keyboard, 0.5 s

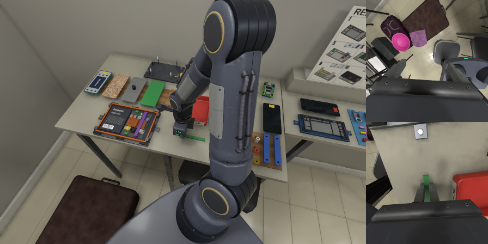R -1 663 392, 0 100 0, 25 1 97, 12. L -507 310 -65, 0 100 0, 81 0 59, 110. Base. Head -36 56. Camera 675, 0 83 56, 100 0 0

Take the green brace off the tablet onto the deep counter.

R> a1 r2 s1 z15
